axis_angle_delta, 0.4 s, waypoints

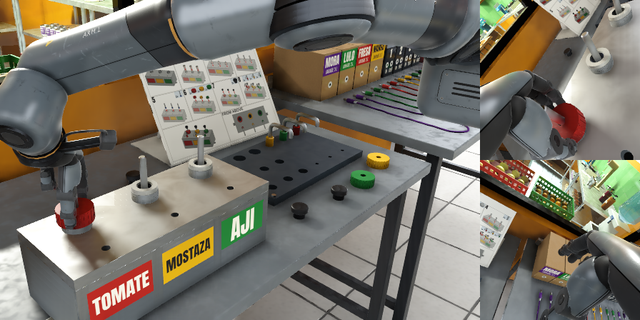R 433 -394 466, -1 0 -100, 90 -43 -1, 96, tips 17 -13 122, 29 106 123, 6 107 125, -18 107 121. L 498 533 157, 1 -1 -100, -72 69 -2, 48, tips 16 -15 124, 27 -81 125, 6 -78 125, -13 -42 57. Base. Camera -67 907 543, 51 -74 -43, -82 -58 3

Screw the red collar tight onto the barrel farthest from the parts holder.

right position: -0.1 -0.2 0.0; ring: 0.0 0.0 0.0
left position: 0.1 -0.2 0.0; rotation: 0.00 0.00 -1.00 45.8; gripper: 3.3; thumb: 0.3 -1.5 -0.2; index: -0.1 0.9 -0.1; middle: 0.0 1.0 -0.2; ring: 0.0 -0.1 -0.1
